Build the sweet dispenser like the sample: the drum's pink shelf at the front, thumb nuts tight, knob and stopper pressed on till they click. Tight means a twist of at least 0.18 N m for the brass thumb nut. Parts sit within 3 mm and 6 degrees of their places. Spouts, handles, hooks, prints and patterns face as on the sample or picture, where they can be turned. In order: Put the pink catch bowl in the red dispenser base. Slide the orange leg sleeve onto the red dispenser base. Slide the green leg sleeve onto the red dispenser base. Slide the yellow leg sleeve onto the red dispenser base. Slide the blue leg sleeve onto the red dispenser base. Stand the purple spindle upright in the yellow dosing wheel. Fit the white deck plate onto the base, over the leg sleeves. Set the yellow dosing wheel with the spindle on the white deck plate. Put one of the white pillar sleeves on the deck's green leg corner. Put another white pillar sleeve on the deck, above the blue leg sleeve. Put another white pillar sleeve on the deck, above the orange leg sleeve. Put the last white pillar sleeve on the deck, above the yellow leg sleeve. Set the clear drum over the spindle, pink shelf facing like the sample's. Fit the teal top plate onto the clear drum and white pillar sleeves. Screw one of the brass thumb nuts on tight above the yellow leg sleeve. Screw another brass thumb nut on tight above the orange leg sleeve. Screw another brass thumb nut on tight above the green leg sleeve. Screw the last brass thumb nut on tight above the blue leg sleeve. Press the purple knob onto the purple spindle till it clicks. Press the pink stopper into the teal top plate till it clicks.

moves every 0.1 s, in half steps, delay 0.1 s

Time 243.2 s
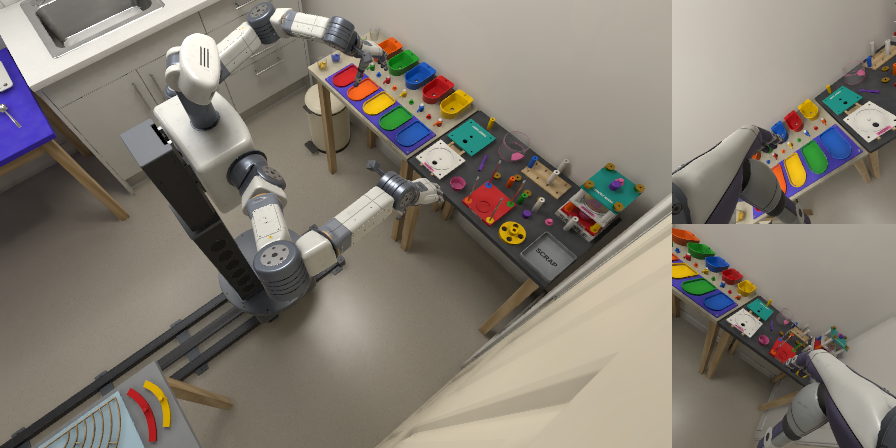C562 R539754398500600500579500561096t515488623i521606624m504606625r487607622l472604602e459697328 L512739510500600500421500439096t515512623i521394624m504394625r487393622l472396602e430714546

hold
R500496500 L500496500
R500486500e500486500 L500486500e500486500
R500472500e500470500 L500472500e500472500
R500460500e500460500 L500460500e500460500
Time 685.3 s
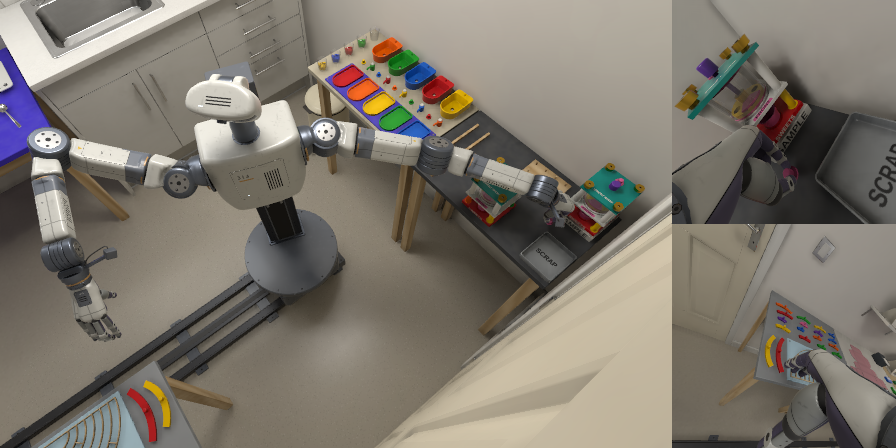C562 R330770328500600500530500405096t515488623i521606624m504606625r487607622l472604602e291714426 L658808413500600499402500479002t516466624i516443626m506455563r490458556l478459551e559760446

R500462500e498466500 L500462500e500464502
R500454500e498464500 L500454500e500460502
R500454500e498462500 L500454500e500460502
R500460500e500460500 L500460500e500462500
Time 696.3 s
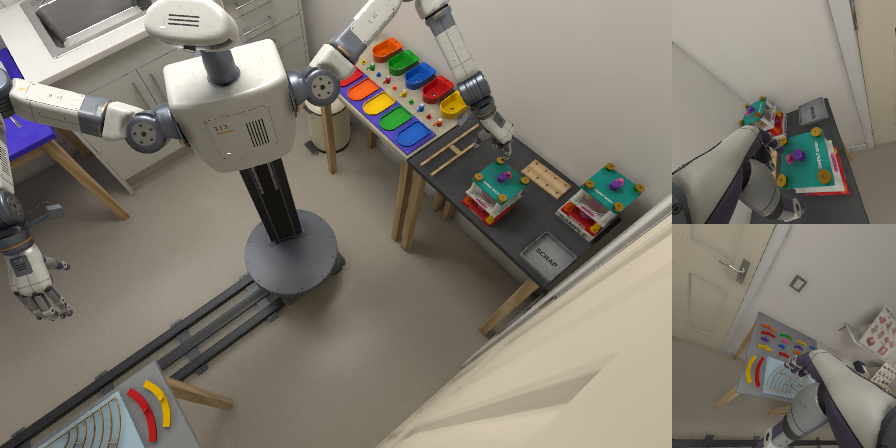C562 R330719328500600500530500405096t515488623i521606624m504606625r487607622l472604602e291662426 L599757443501600498414502551047t515496624i515411626m506456575r490460566l478461559e535658505

hold
hold
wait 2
L500500502
L502500501
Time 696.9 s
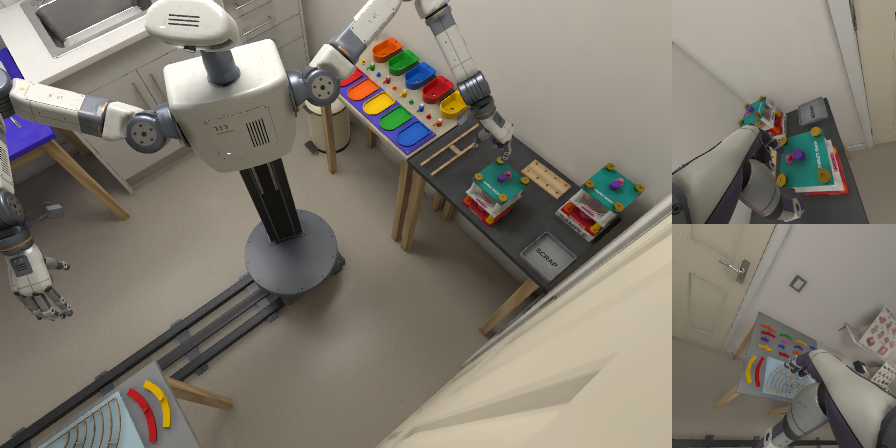C562 R330719328500600500530500405096t515488623i521606624m504606625r487607622l472604602e291662426 L600757443501600498414502551047t515496624i515411626m506456575r490460566l478461559e535658504

hold
hold
hold
hold
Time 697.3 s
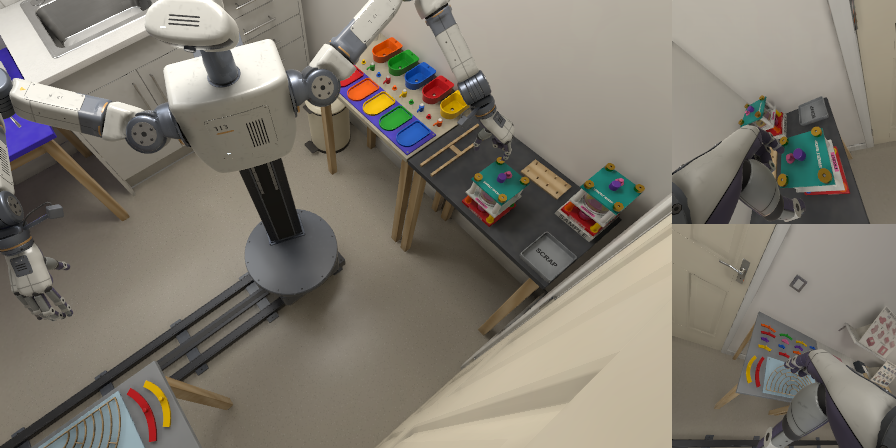C562 R330719328500600500530500405096t515488623i521606624m504606625r487607622l472604602e291662426 L600757443501600498414502551047t515496624i515411626m506456575r490460566l478461559e535658504

hold
hold
hold
hold
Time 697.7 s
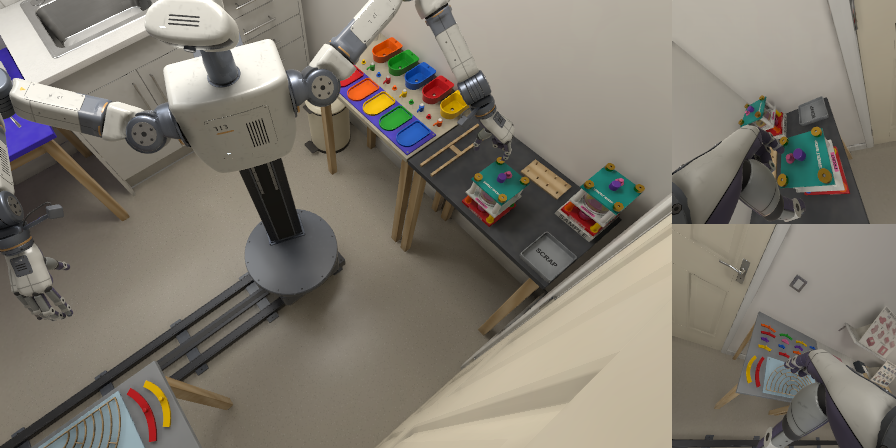C562 R330719328500600500530500405096t515488623i521606624m504606625r487607622l472604602e291662426 L600757443501600498414502551047t515496624i515411626m506456575r490460566l478461559e535658504

done
